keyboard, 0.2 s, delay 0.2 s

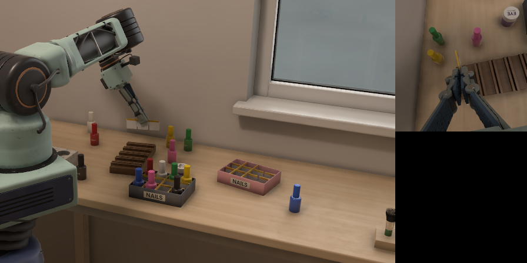R -151 517 1538, 51 86 -6, -10 -1 -99, 2. Camera 637, 2 34 94, 100 -4 0

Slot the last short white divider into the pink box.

> d41 r3 s23 q7 x2
